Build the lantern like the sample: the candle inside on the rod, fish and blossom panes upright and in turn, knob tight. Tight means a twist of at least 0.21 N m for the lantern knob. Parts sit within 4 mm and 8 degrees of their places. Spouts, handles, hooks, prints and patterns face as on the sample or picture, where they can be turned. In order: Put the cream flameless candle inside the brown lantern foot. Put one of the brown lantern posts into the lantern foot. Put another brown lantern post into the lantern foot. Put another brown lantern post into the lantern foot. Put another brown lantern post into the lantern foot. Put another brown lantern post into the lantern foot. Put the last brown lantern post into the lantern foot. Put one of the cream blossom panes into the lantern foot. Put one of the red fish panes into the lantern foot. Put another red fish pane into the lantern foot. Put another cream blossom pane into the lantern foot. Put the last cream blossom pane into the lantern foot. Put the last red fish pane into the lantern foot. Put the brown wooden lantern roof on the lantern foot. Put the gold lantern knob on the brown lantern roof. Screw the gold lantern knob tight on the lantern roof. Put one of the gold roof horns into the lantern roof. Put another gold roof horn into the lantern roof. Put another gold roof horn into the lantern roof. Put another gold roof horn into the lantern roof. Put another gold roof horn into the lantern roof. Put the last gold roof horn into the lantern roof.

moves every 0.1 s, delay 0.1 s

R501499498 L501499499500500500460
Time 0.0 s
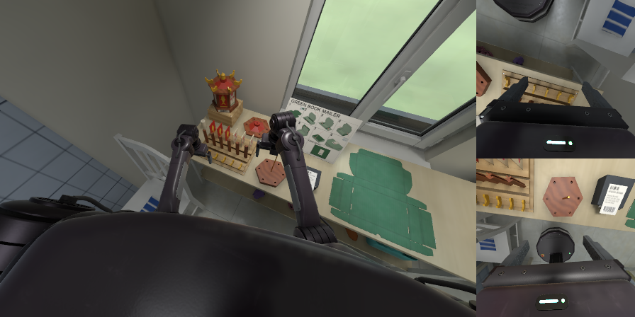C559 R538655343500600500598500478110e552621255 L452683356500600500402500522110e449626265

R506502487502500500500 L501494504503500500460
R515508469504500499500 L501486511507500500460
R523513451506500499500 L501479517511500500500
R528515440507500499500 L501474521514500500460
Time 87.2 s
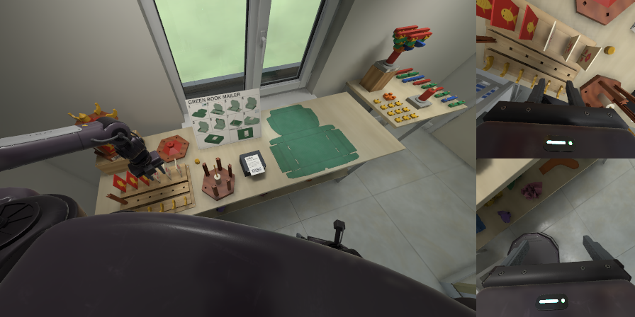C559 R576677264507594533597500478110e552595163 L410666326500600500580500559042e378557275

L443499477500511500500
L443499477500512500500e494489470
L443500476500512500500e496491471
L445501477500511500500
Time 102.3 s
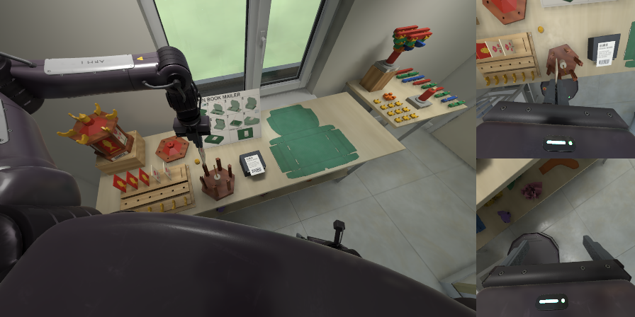C559 R575677263507594533597500478110e551594163 L468627339500600500600500507002e402542308

L551501488500508499500e545477519
L540513491500506499500e537495516
L529522493500504499500
L516529495500503499500
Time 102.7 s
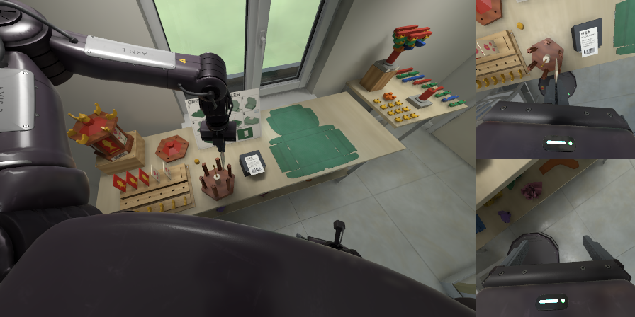C559 R575677263507594533597500478110e551594163 L488629335500600500600500496002e420532317

L507532498
L502527499
L501519499e503515504
L500509498
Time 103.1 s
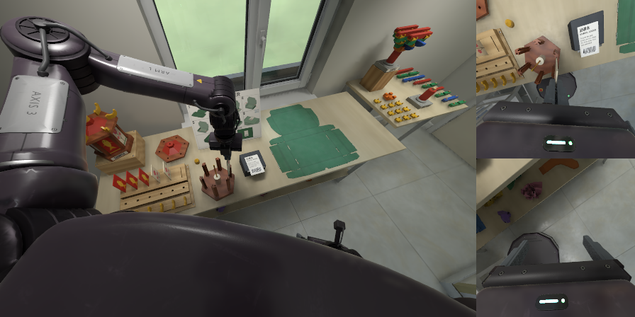C559 R575677263507594533597500478110e551594163 L492642334500600500600500495002e427539321

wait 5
L499500499
hold
L499500499
hold
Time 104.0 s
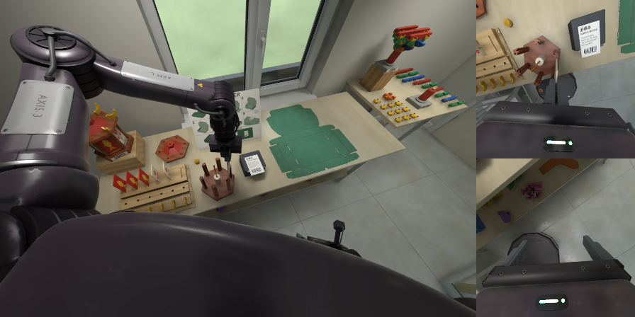C559 R575677263507594533597500478110e551594163 L491644334500600500600500494002e426542321

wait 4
L500500499
L501501499501501501500
hold
L500501499
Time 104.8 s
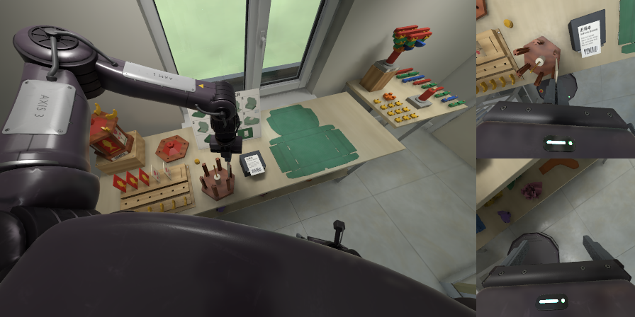C559 R575677263507594533597500478110e551594163 L492644334500600500600500494002e427542321

L499502499
L499503499
L500504499
L500504499
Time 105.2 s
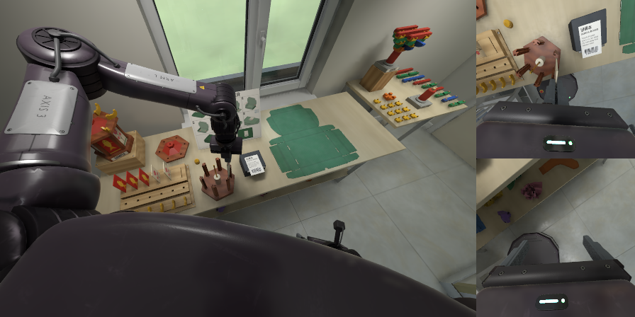C559 R575678263507594533597500478110e551594163 L491645334499600501600501494002e427543322

L500504499
L500504499
hold
hold
